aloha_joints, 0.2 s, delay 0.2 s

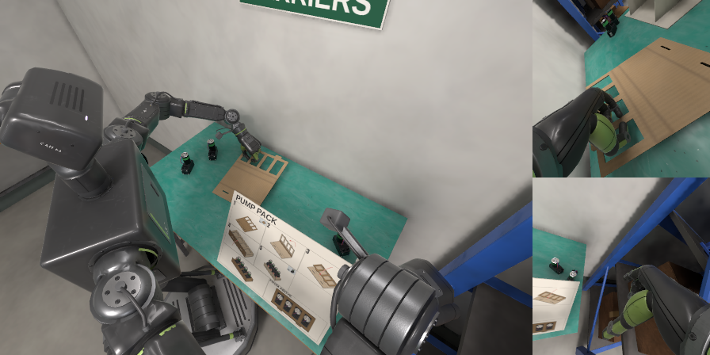R joints 79 68 -31 102 -104 105 -157, 447 -399 1238, 0 0 -100, 100 0 0, 72, tips 15 -12 123, 16 105 124, 6 43 75, -10 40 66, -22 38 60. L joints 56 69 -79 81 119 -48 -70, 456 370 840, 0 0 -100, -47 88 0, 3, tips 19 -33 107, 18 -58 108, 6 -44 63, -10 -42 56, -22 -41 51. Torso joints 464. Base. Camera 235 -431 1675, 22 61 -76, 92 -40 -5
[0.972, 1.203, -1.371, 1.413, 2.071, -0.845, -1.227, 0.03, 0.019, -0.033, 0.107, 0.018, -0.058, 0.108, 0.006, -0.044, 0.063, -0.010, -0.042, 0.056, -0.022, -0.041, 0.051, 1.378, 1.185, -0.548, 1.779, -1.811, 1.838, -2.731, 0.75, 0.015, -0.012, 0.123, 0.016, 0.105, 0.124, 0.006, 0.043, 0.075, -0.010, 0.040, 0.066, -0.022, 0.038, 0.060, 0.464, 0.000, 0.000, 0.000]

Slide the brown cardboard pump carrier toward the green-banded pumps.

[0.855, 1.405, -1.372, 1.663, 2.139, -0.832, -1.415, 0.00, 0.019, -0.050, 0.097, 0.022, -0.042, 0.097, 0.006, -0.045, 0.063, -0.011, -0.042, 0.056, -0.021, -0.040, 0.051, 1.380, 1.183, -0.550, 1.776, -1.813, 1.839, -2.733, 0.74, 0.015, -0.012, 0.123, 0.016, 0.106, 0.124, 0.006, 0.043, 0.075, -0.010, 0.040, 0.066, -0.021, 0.039, 0.060, 0.464, 0.000, 0.000, 0.000]
